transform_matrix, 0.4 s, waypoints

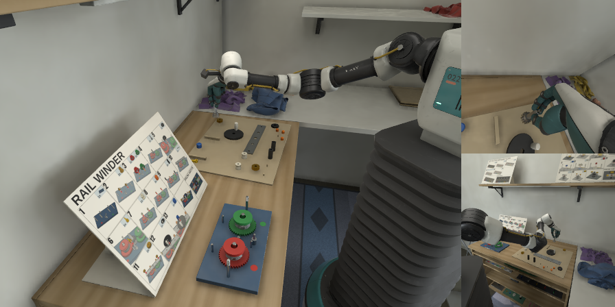R 403 -717 147, 0 0 -100, 6 -100 0, 5, tips 16 39 123, 24 59 125, 6 59 125, -10 42 56, -22 42 51. Base. Camera 873 342 642, -38 -75 -54, -89 45 0
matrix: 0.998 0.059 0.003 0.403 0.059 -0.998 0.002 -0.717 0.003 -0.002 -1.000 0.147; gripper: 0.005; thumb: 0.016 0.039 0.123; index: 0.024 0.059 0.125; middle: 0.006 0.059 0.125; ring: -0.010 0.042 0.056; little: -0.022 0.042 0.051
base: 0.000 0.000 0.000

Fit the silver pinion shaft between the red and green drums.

matrix: 0.996 0.085 0.001 0.406 0.085 -0.996 0.004 -0.709 0.002 -0.003 -1.000 0.147; gripper: 0.000; thumb: 0.016 0.046 0.121; index: 0.023 0.055 0.124; middle: 0.006 0.055 0.123; ring: -0.011 0.042 0.056; little: -0.021 0.041 0.051
